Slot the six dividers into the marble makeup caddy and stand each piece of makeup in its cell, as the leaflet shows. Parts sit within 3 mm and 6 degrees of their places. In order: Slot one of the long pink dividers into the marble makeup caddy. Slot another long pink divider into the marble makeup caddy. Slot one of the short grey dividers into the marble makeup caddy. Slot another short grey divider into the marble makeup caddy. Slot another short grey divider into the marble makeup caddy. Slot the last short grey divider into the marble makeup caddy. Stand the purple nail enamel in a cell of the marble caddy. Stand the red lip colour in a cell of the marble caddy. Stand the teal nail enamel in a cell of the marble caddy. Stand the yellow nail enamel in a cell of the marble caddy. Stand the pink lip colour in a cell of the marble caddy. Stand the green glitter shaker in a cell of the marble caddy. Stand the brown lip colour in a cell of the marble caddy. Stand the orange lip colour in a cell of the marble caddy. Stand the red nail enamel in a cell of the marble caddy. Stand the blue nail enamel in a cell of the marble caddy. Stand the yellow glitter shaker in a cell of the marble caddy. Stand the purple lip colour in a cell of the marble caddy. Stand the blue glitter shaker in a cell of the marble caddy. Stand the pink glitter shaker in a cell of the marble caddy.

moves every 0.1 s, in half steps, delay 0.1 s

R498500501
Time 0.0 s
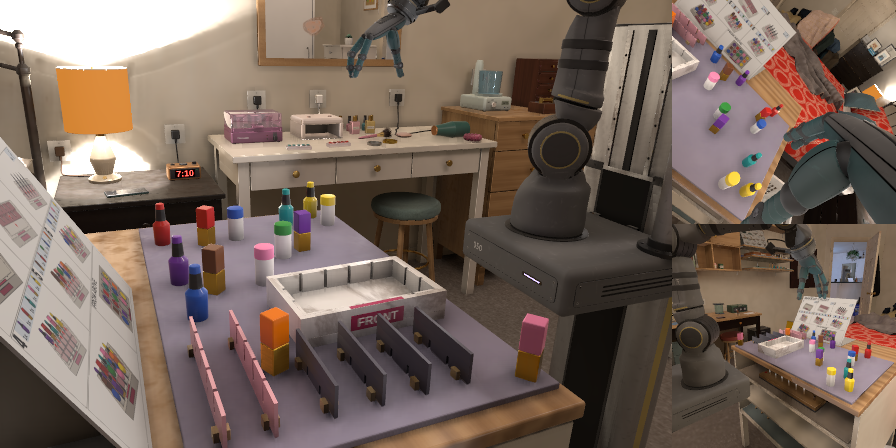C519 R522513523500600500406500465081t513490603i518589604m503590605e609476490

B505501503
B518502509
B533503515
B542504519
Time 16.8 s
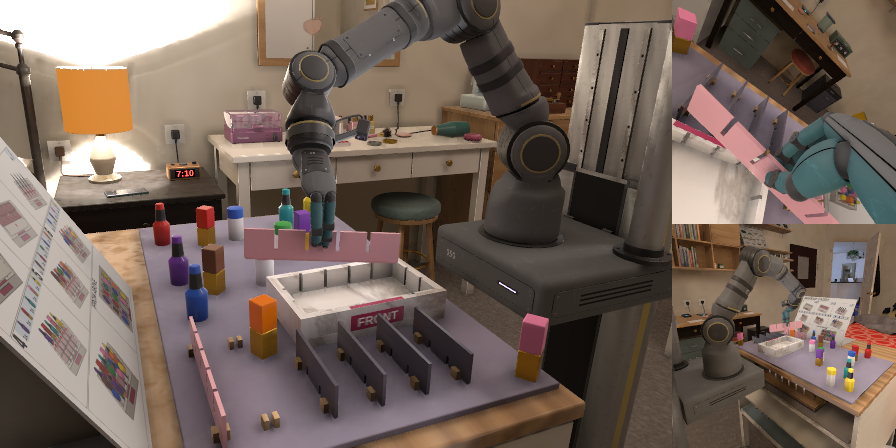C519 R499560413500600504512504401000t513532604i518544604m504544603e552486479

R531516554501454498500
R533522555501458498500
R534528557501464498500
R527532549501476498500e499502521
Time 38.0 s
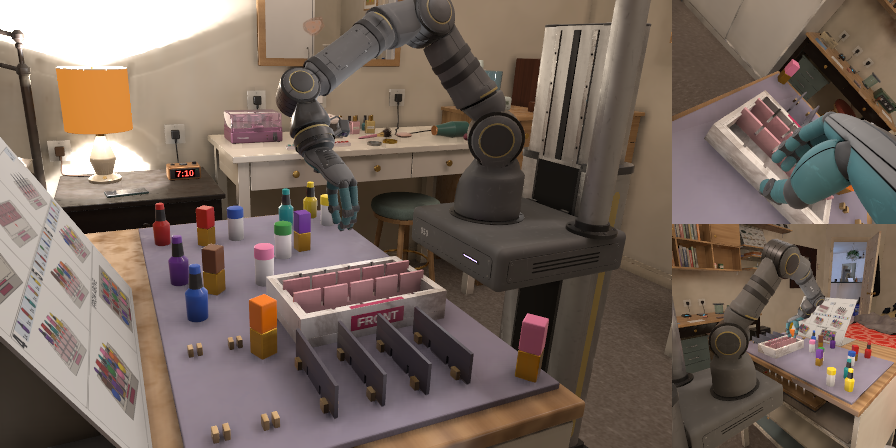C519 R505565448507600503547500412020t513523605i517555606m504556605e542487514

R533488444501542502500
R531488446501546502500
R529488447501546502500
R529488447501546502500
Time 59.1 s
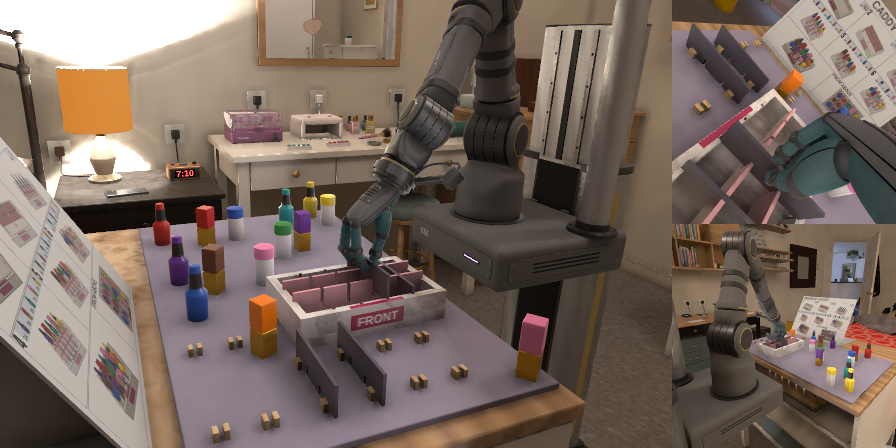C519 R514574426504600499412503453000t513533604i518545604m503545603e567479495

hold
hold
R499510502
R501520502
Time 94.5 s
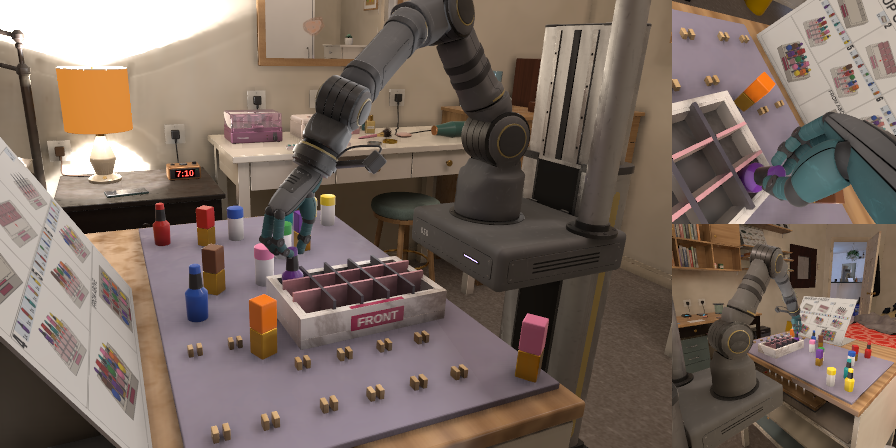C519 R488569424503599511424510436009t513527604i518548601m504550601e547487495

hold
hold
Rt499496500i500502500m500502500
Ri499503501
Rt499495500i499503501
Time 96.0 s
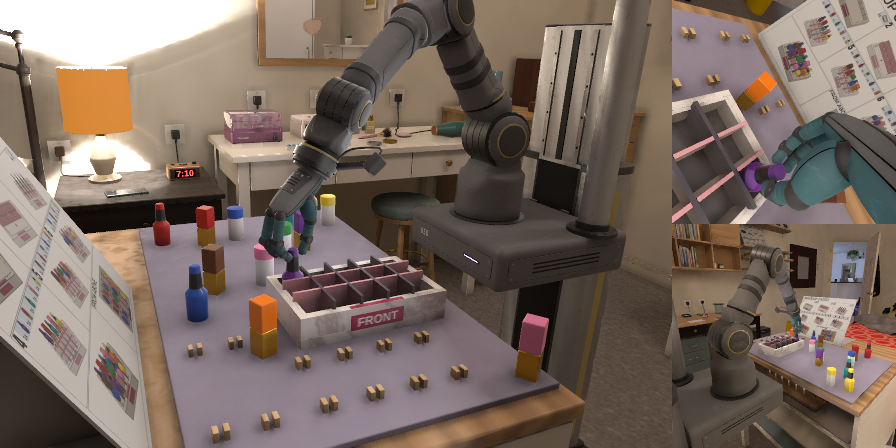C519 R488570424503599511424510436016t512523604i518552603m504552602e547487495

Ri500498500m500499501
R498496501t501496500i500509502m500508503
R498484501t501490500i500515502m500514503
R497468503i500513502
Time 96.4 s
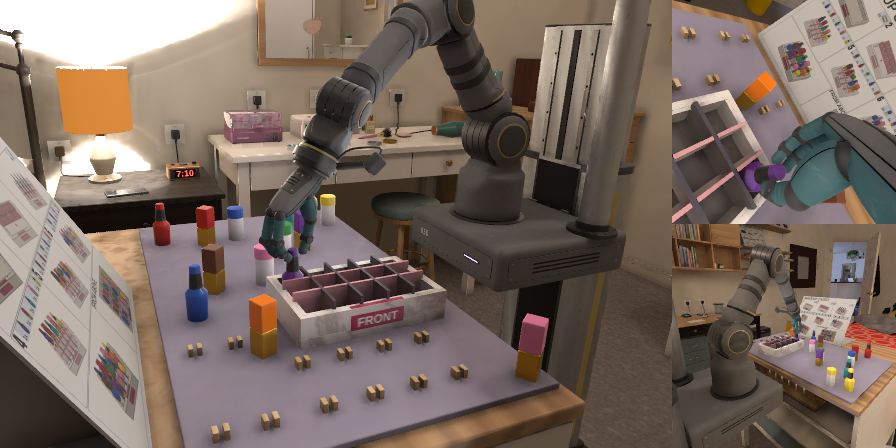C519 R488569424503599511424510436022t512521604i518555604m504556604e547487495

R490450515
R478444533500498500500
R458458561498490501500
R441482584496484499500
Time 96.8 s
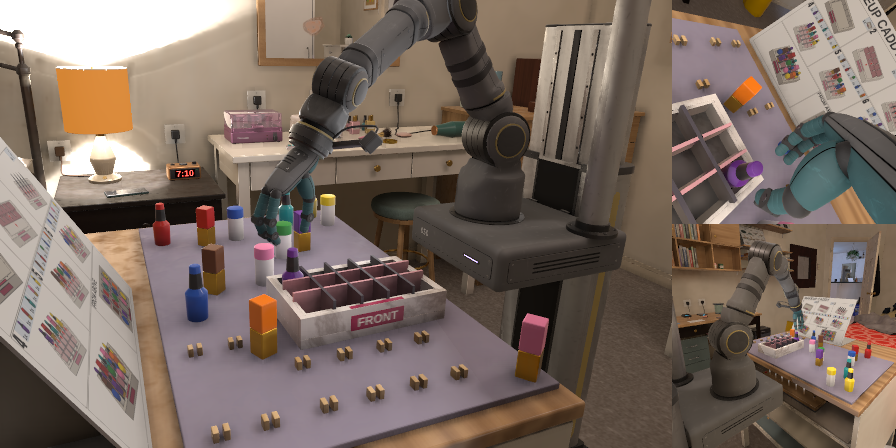C519 R486561427503599511424510436039t513514604i518565605m504565605e548485498

R429498599494478500500
R424504605494476500500
R425504607494476500500
R425506607494476500500
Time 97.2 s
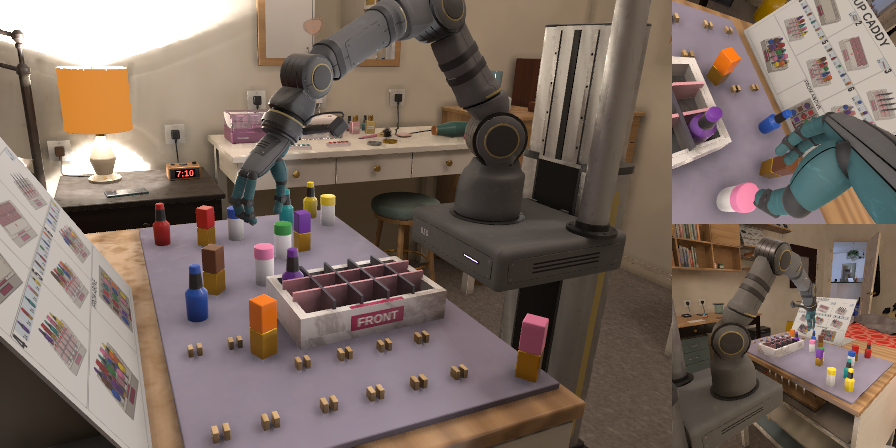C519 R474561443502600508433507426039t513513604i518565605m504565605e545486508

R425506607494474500500e454542583
R424506605494474502500e452552583
R425506607494474502500e452558577
R425506607494476502500
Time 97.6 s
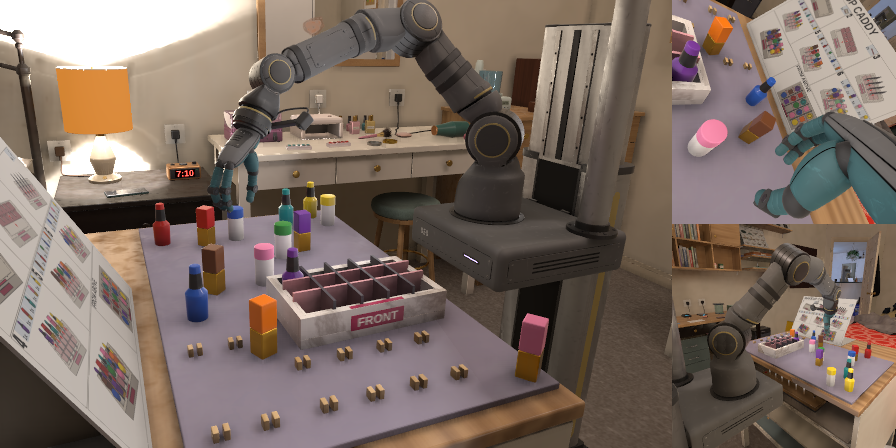C519 R461562462501600505445505417039t513513604i518565605m504565605e538492521

R426506604494476500500
R428508602494476500500
R435512592496480499500
R444516579496486501500
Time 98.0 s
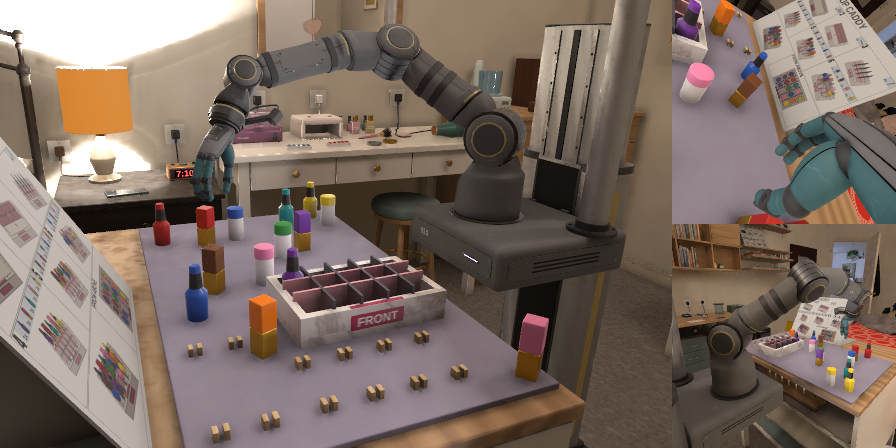C519 R448563479500600501457501409039t513513604i518565605m504565605e530503531

R462522553
R478524533
R489518513
hold
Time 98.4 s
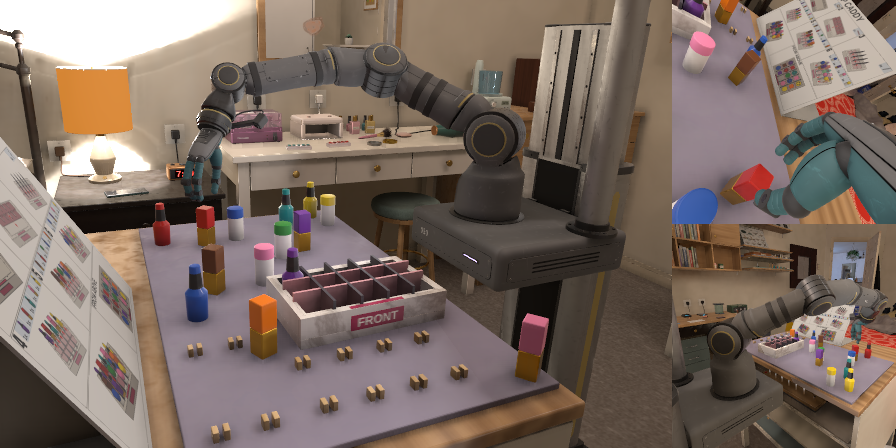C519 R442566489500600500462500408039t513513604i518565605m504565605e525512533

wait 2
R502500499
hold
R500508500
R498520499500496500500
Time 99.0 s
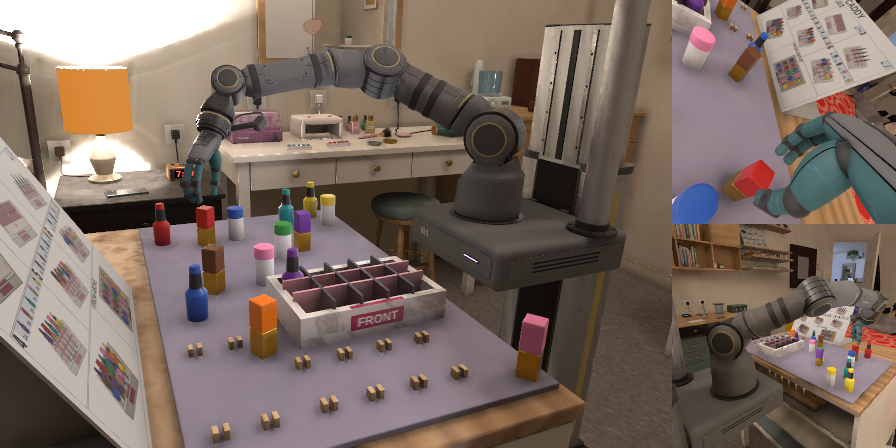C519 R442567489500600500461500408039t513513604i518565605m504565605e525513533

R498532499
R498536499
R500528500500498500500
hold
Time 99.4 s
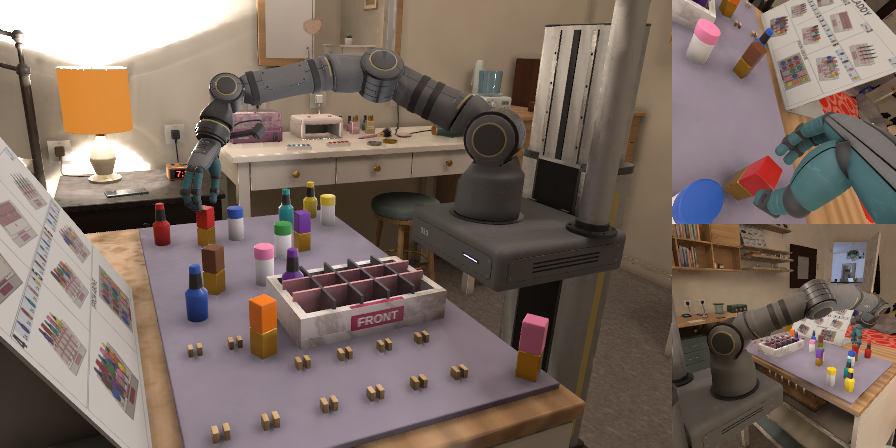C519 R441572489500600500463500407039t513513604i518565605m504565605e524515533

hold
R500500500
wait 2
Rt500504501i500498501m499498501
Rt499503501i501498501
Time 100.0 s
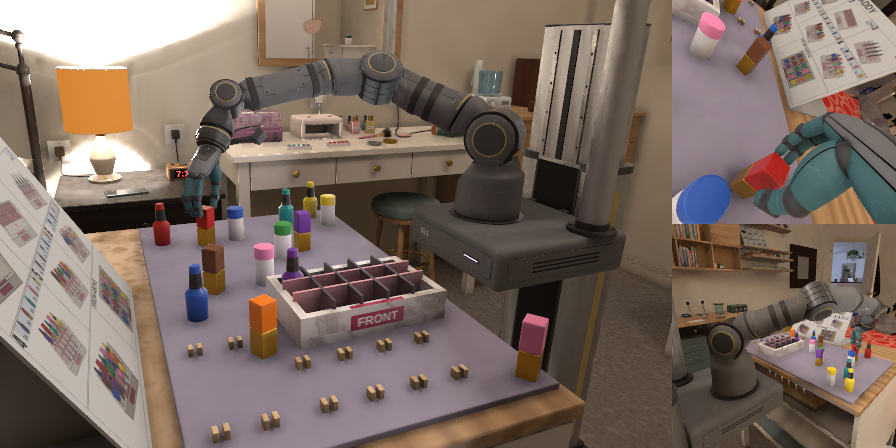C519 R442574489500600500464500407039t513513604i518565605m504565605e523516533

Rt499504501m499498501
Rt500505500i501498500m500498500
Rt501506500m500498501
Rt501506500i500498501m500498501
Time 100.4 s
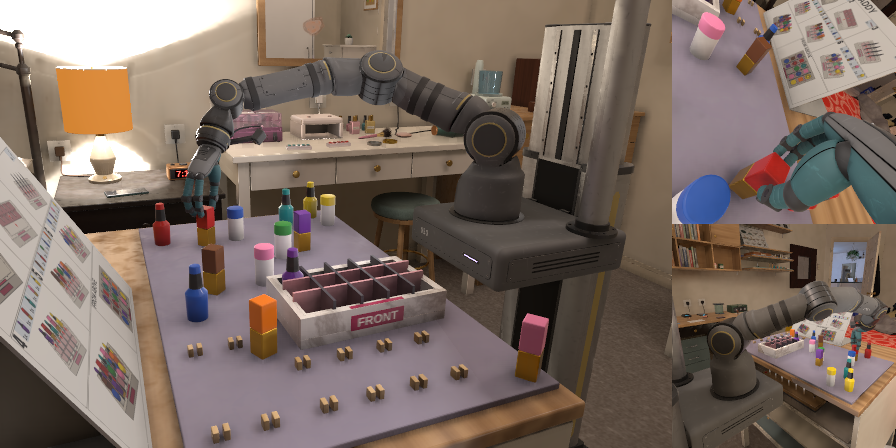C519 R442574489500600500464500407032t512519605i519563606m503562606e523516533

Rt501505500m500498501
Rt501505500i500498500m500497500
Rt501506500i500497500m500496500
Rt501506499i500497500
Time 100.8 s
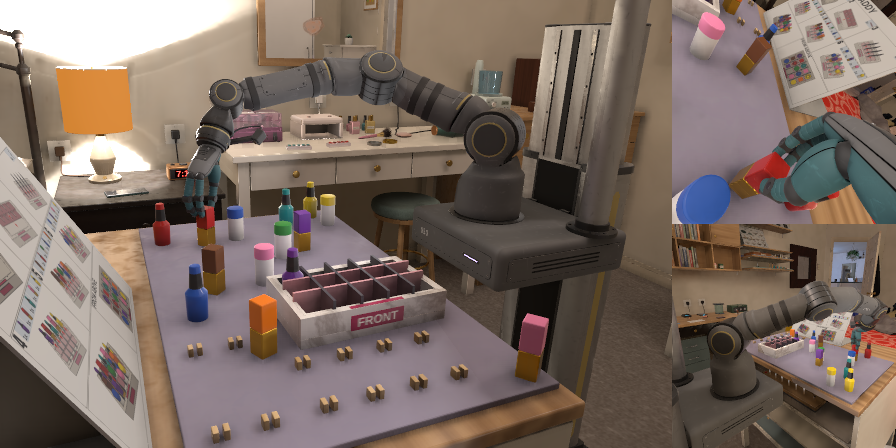C519 R442574489500600500464500407024t513524605i519561607m503560607e523516533

Rt500507499i500498500m500496499
Rt499508499i500497500
hold
Rt499507498
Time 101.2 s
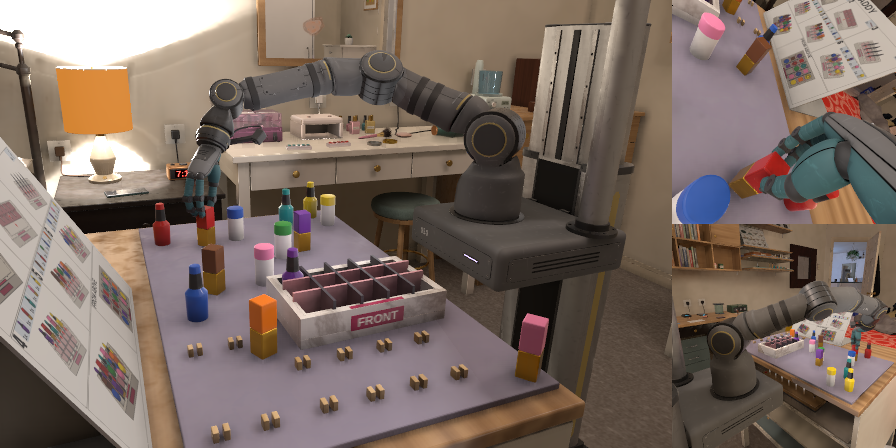C519 R442574489500600500464500407022t513526606i519560607m503559608e523516533

Rm500496499
R499500498t500507498
hold
hold
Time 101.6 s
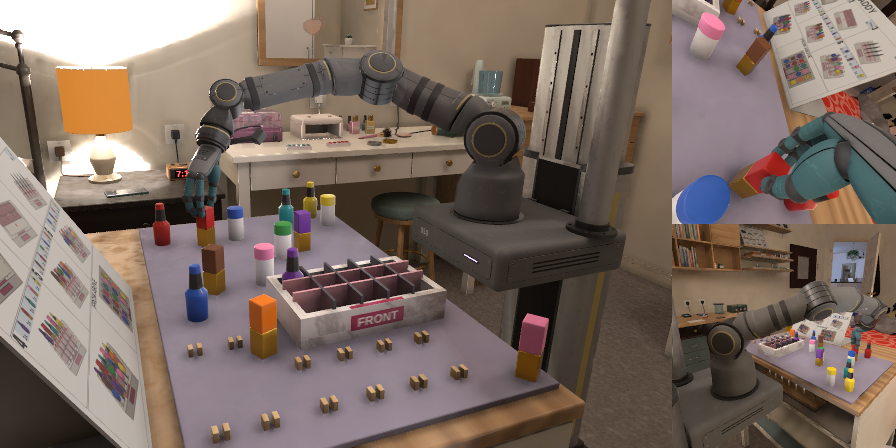C519 R442574489500600500464500407022t513526605i519560608m502560608e523516533

hold
R501486498
R507472494
R521456478500494500500
R539450459500488500500
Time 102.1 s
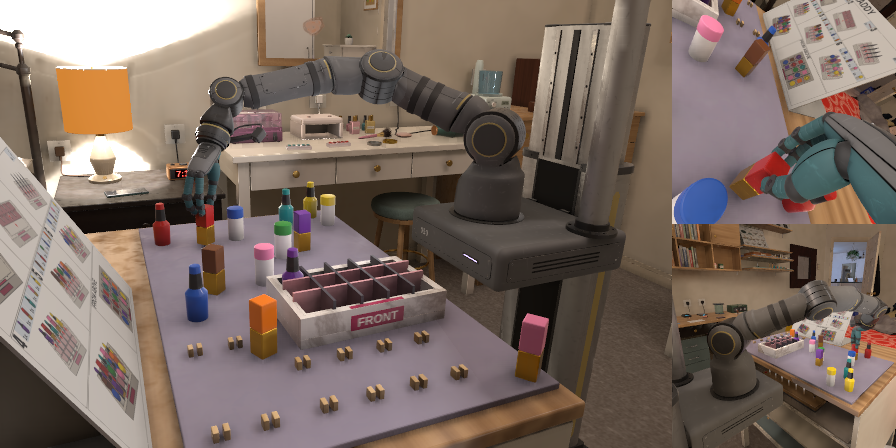C519 R442572488500600500464500407022t513526605i519560608m502560608e524515533

R558452437500478500500
R573456423500468500500
R583462414499462498500
R584462412499458498500e513476488
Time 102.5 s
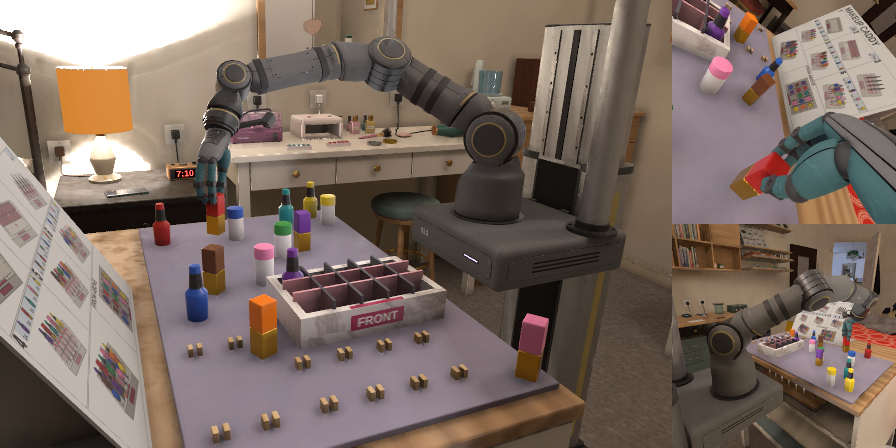C519 R450564479499600500474500403022t513526605i519560608m502560608e527508532

R584464410499460498500e509480485
R584464412500460500500
R584464412500460500500
R584462412500458500500
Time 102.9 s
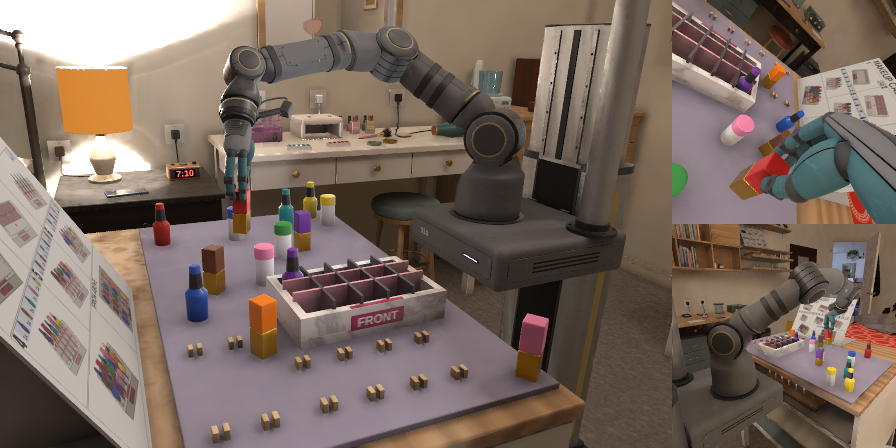C519 R465558463500600500498500400022t513526605i519560608m502560608e529504530

R584464410499458498500
R584464410499460498500
R584464412499460498500
R583464414500462500500
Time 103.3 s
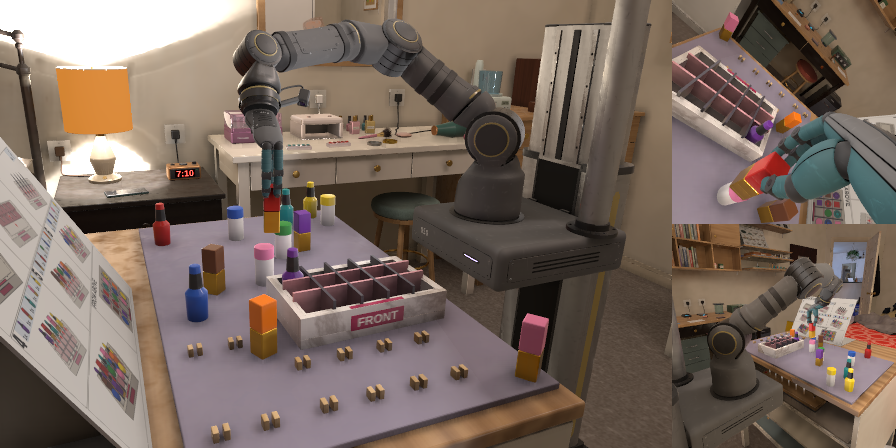C519 R479552448500600500522500403022t513526605i519560608m502560608e529501524

R575470422500470500500
R565480431500480500500
R545496453499490498500
R529510470
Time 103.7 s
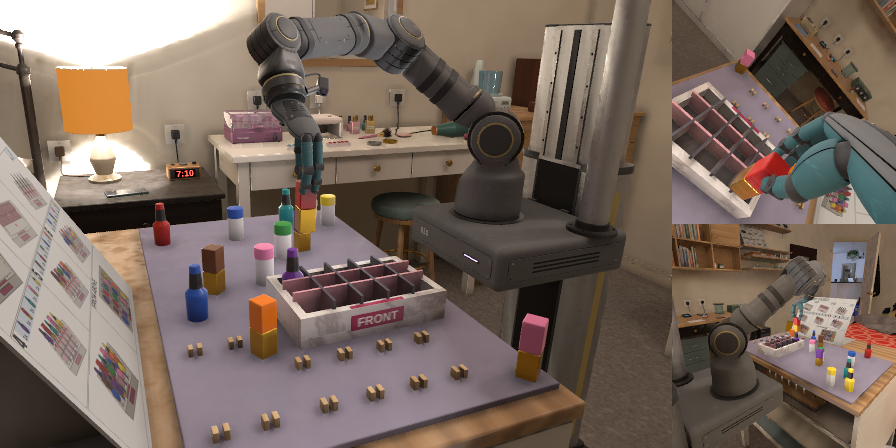C519 R493546434499600500540501409022t513526605i519560608m502560608e530499516

R513514486
hold
hold
hold
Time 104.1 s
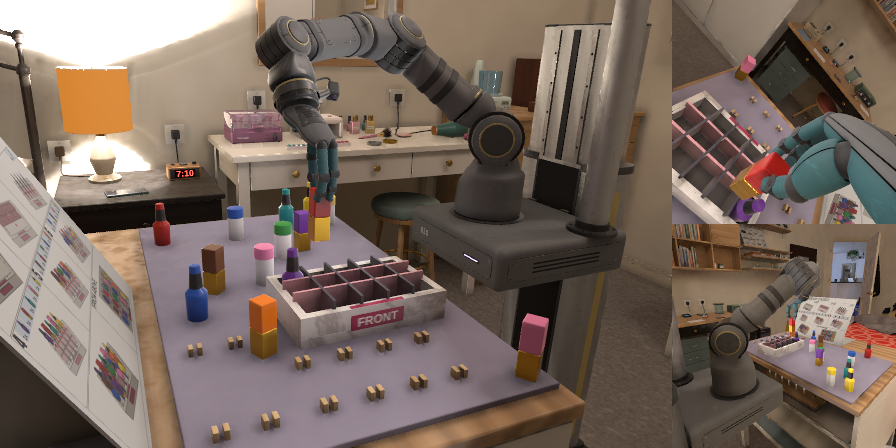C519 R496548430500600500542500409022t513526605i519560608m502560608e529499515

R499498502
hold
R499498502
R499498502
R499498502
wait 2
R498514501499498498500
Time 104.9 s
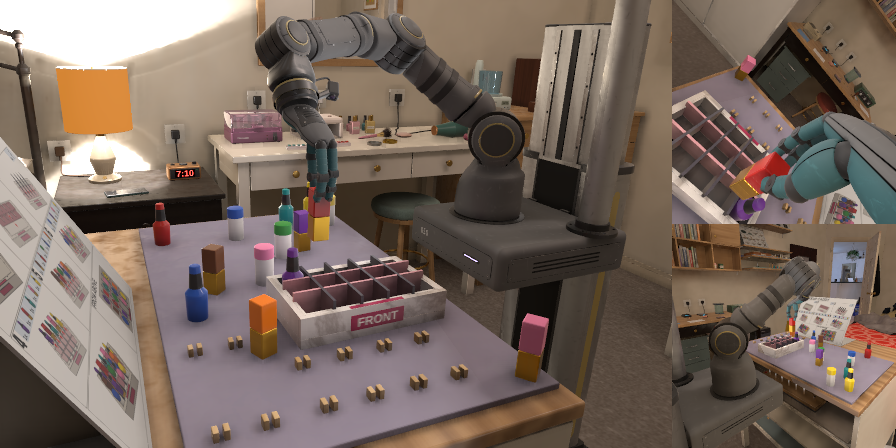C519 R496548430500600500542500409022t513526605i519560608m502560608e529499515

R496532499497496497500
R496552499497494497500
R498562499
R500568500499498498500
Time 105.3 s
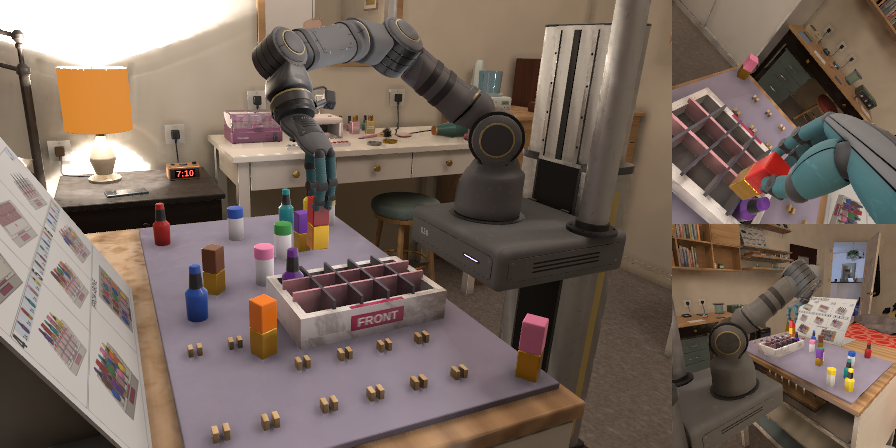C519 R496552430502600499544498410022t513526605i519560608m502560608e528501515

R500570500e481530505
R498564501
R498554501
R501540502
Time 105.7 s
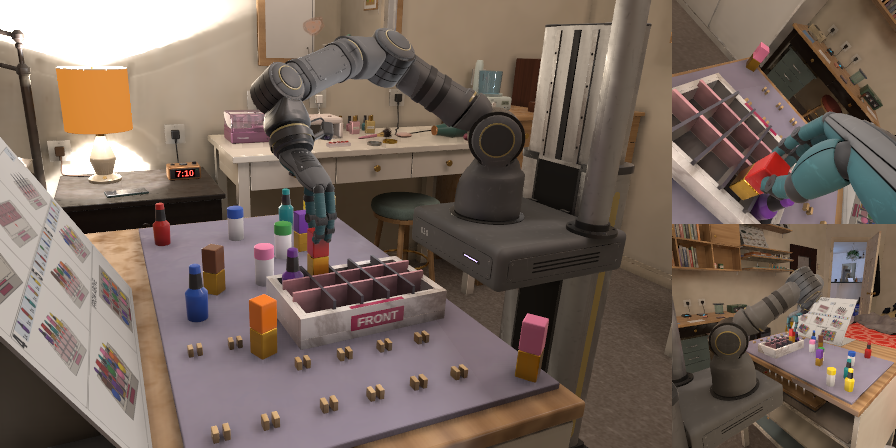C519 R496564430503600499545498411022t513526605i519560608m502560608e524506515

R501528502
R501516502
hold
R500502500
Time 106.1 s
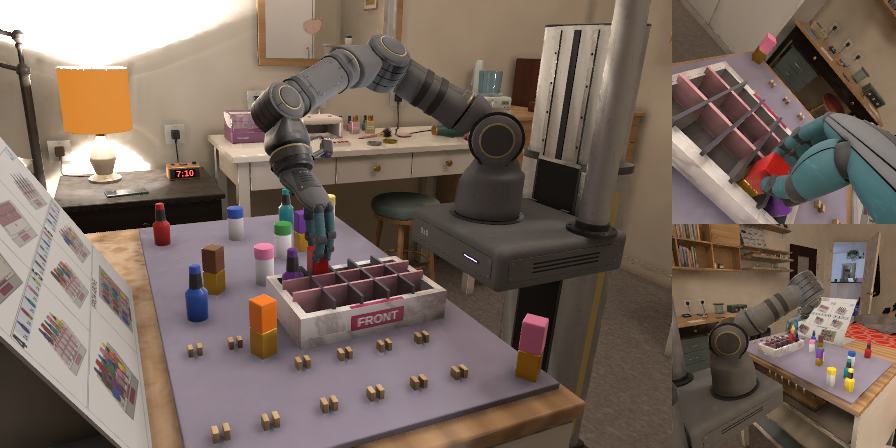C519 R496570430503600499545498411021t513526605i519560608m502560608e523508516

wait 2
Rt499496500i500504500m500503500
Rt500497500
Ri500504500m500503500
Rt500497500i500501500m500503500
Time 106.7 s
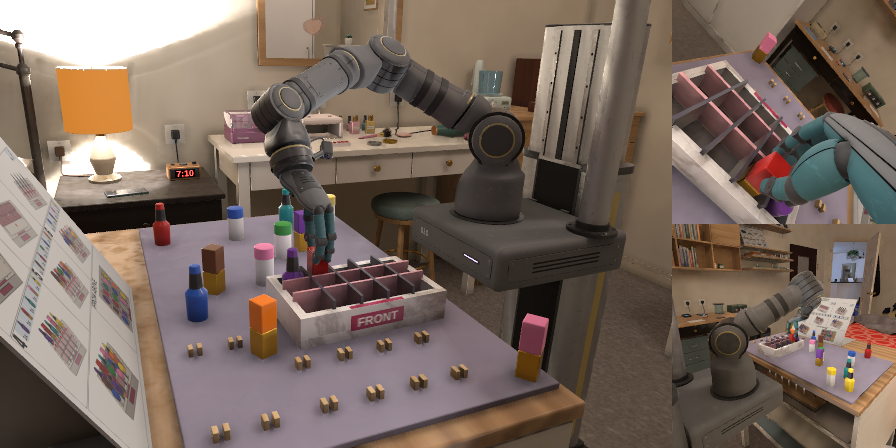C519 R496571430503600499545498410026t513524605i519563608m502562608e523509516

Rt499498499i499502499m501502499
Rm501502499
Rt499499499m501502499
Ri499502499
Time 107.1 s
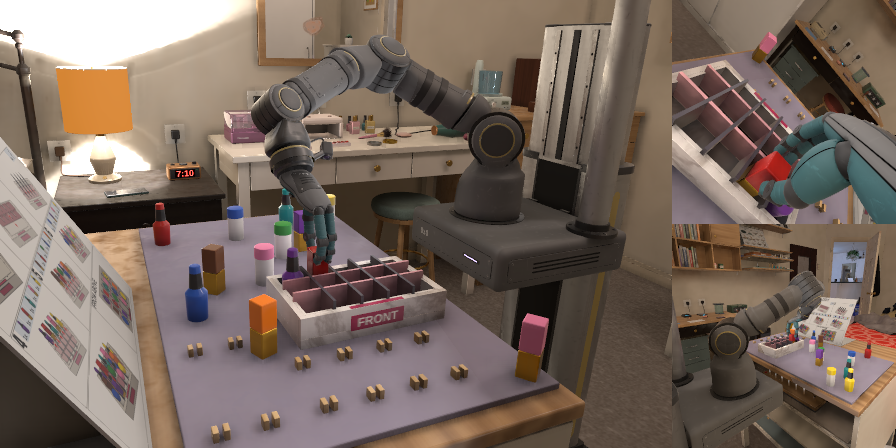C519 R496571430503600499545498410031t512522605i519565607m503564607e523509516

Rm500501499
hold
Ri500499499m500500499
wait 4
R500500500
hold
hold
R501482502t501495500i500497500m500498500
R498462507
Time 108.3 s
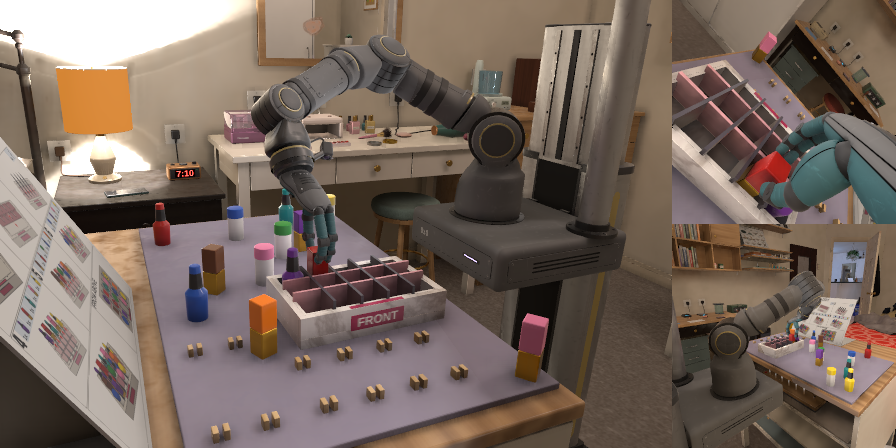C519 R496571430503600499545498410032t512521604i518566605m504566605e523509516

R492446533m500498500
R486448564500504500500
R479462599500508500500t500499500
R475480623500512500500
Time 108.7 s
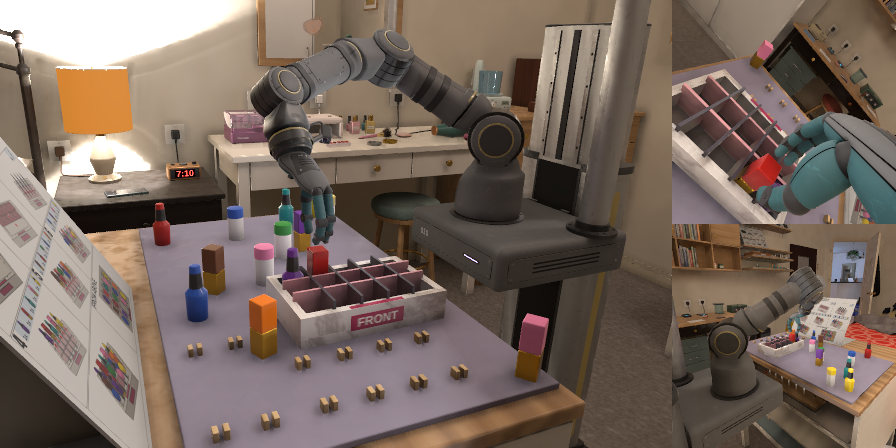C519 R495563434502600499544498410034t513516604i518563605m504563605e526505519

R471494634500512500500
R470500638502514501500
R470502638502514501500
R472502638502514501500e541498570
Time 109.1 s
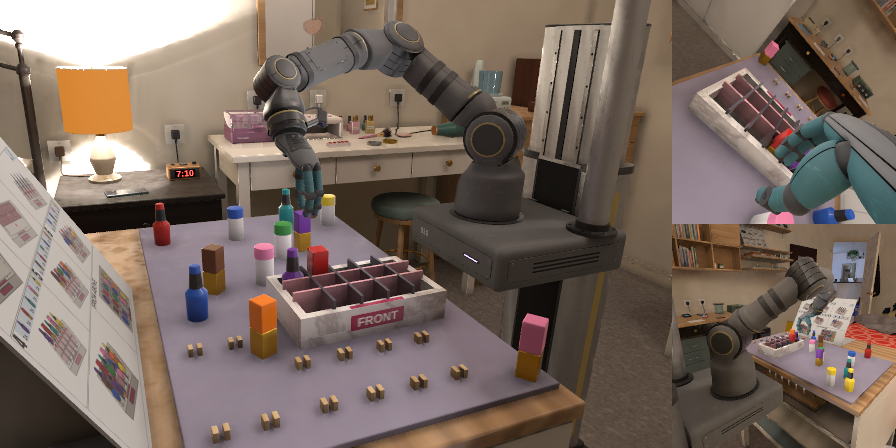C519 R490561456502600498537498407035t512516604i518563605m504563605e532501533

R472502638502514499500
R470502638502512499500
R470502636502514499500
R470502636502514501500
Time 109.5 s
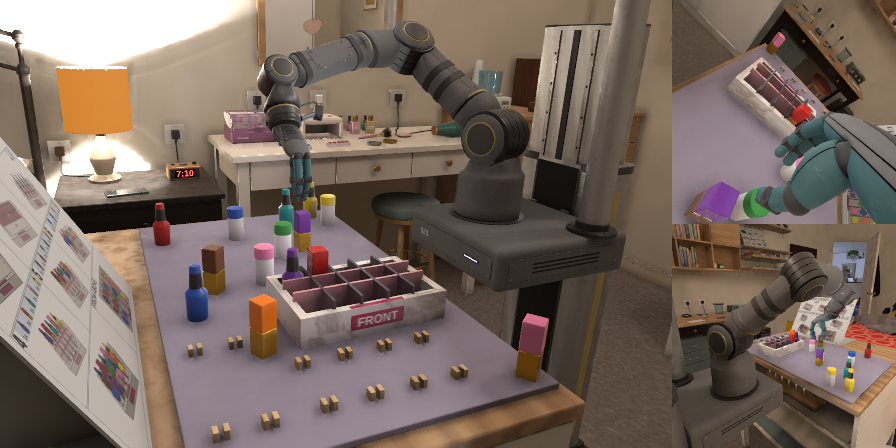C519 R485561480501600499529499404035t512516604i518563605m504563605e540501545

R470504636502514501500
R472504636502512501500
R473506625502510499500
R477510608502508499500
